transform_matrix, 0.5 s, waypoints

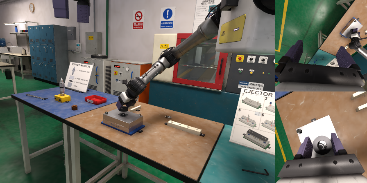R 507 -276 119, 50 -39 -77, -61 -79 0, 53. L 568 133 522, 4 -4 -100, -8 -100 4, 94. Base. Camera 289 629 439, 15 -96 -24, -98 -16 6
right matrix: 0.607 -0.614 0.505 0.507 -0.476 -0.789 -0.388 -0.276 0.636 -0.005 -0.771 0.119; gripper: 0.053
left matrix: 0.996 -0.082 0.039 0.568 -0.080 -0.996 -0.044 0.133 0.042 0.040 -0.998 0.522; gripper: 0.094
base: 0.000 0.000 0.000

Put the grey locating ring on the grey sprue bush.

right matrix: 0.590 -0.641 0.491 0.506 -0.497 -0.767 -0.405 -0.263 0.636 -0.005 -0.771 0.113; gripper: 0.043
left matrix: 0.996 -0.082 0.039 0.568 -0.080 -0.996 -0.045 0.133 0.043 0.042 -0.998 0.522
